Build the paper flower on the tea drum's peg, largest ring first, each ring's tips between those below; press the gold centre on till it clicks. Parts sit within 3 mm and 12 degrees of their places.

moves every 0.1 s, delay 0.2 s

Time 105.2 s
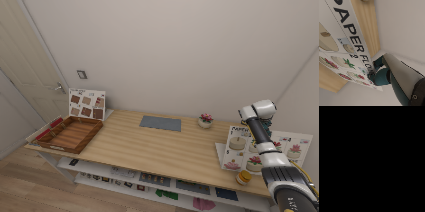C535 R654623351559566454522542588000t516541624i526553626m506554624r490543556l478542551e597603281

R449497508500499501500
R449497508
R449497508
R449498509
R449498509i494485494m500493497
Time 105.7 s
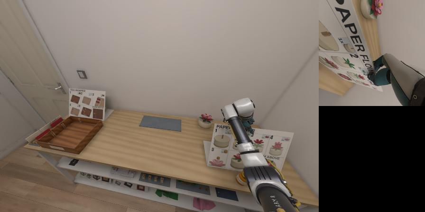C535 R633623355559567455520542589000t516541624i526553626m506554624r490543556l478542551e587609284

R449498508
R449497508
R450497508i497483492
R450497508
R450498507499499500500
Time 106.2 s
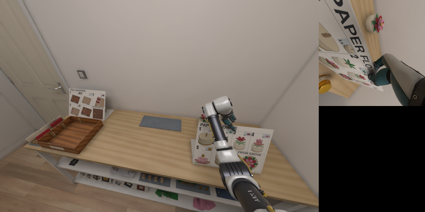C535 R607623360559567455520542589000t514542623i523554626m506554624r490543556l478542551e565615293

R449498507t500525488i493488495
R449498506
R449498506t503525488m499490496
R449498505i496486494
R449498505
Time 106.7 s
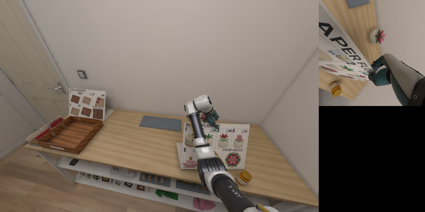C535 R586623364560566455520542589000t512541623i525552626m507556624r490543556l478542551e549616296

R448498504
R448498503500499500500t504525488i494487494m499491496
R448498503
R449498503
R449497503t506525488i494487494m499491495
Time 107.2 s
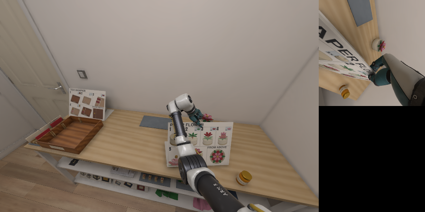C535 R562623367560566455519542589000t512541623i527551625m507555625r490543556l478542551e530614298

R449497502
R451498502
R457498502500499500500
R466499503
R478500507t506526488i494486493
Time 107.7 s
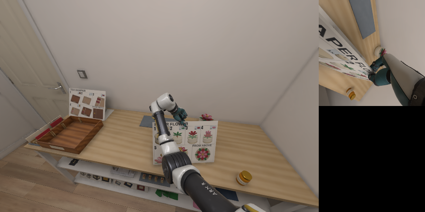C535 R536623369560566456519542589000t513541624i526551626m507555624r490543556l478542551e512607297

R488502509
R496503511
R500503510
R501503509t508525488i498484493
R500502506
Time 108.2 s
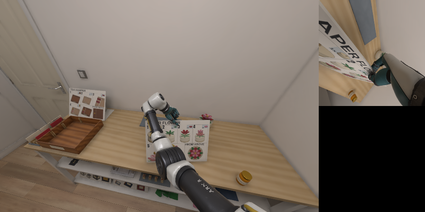C535 R528625373561566456518542589000t513541623i522552625m507555624r490543556l478542551e511602300

R499500502
hold
hold
R500498498t503514495i495493497m499495498
Rt500499500i501500500m500499500
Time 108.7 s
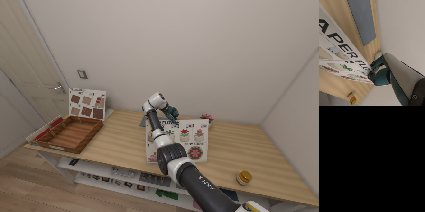C535 R529626376561566456518542589000t515541624i528551625m507555624r490543556l478542551e511600301

Rt500498500i501502500m500502500
Rt500496500i501504500m500504500
Rt500490500i501515501m500511500r500499502l500499502
Rt500480500i500525500m500521500r500497503l500498504
Rt500483500i496520499m499522499r500499505l500499503
Ri496509499m499510500r500499503l501498503
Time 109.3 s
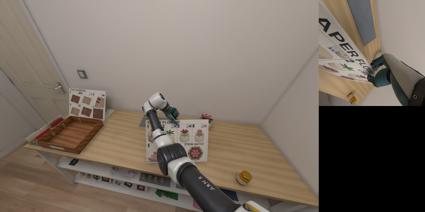C535 R529626376560566456518542589009t514535624i529557626m507561625r490543556l478541552e511600301

Ri496501500m500499501l501498503
Rm500495501r500500502l501499503
Rr500500502
Rt501500500r500500502
Rr500500502l500500501
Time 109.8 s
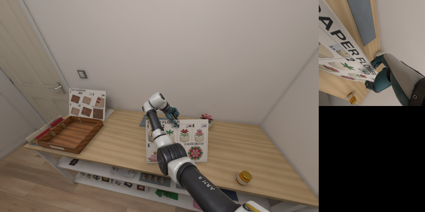C535 R529626376560566456518542589043t514518624i524576626m506576625r490541562l479538558e511600301

Rr500500502l500500501
Rr500500502
Rl500501501
Rr500499501
R499499499
R499499500r500500501
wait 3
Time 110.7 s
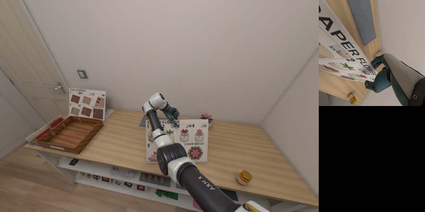C535 R529626376561566456518542589042t515518624i524575626m506575625r490540566l478539560e511600301

R499487504
R500475511
R502464515501500500500
R505462512
R513461503503500500500
